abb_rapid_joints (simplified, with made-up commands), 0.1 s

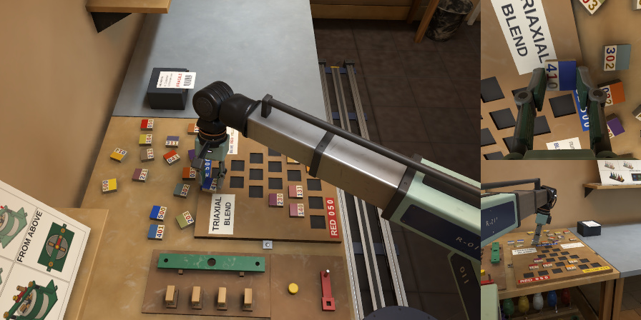R joints 31 90 133 133 15 -95 -108, 686 -312 65, 6 27 -96, 98 -22 0, 35. Torso joints 648. Base. Camera 595 210 842, 2 -60 -80, -100 -3 0
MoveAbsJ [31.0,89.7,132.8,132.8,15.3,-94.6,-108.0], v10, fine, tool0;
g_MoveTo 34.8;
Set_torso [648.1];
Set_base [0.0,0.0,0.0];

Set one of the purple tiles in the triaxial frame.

MoveAbsJ [34.8,89.2,123.5,123.5,13.7,-97.5,-121.5], v400, fine, tool0;
g_MoveTo 26.0;
Set_base [0.0,-0.2,0.0];
